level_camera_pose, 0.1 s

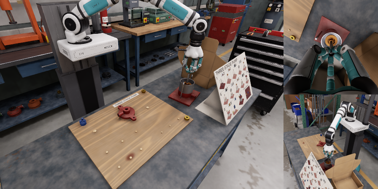R 294 413 828, 0 100 0, 91 0 41, 16, tips 0 -14 146, 16 -5 147, 10 14 147, -9 13 147, -13 -4 146. Base. Camera 609, 1 59 81, 100 -1 0
R574603457500600500591500541016t500500500i500500500m500500500r500500500l500500500 B500500500

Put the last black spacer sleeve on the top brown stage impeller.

R574604457500600500591500541001t501511494i481507489m488484489r513484488l515506491
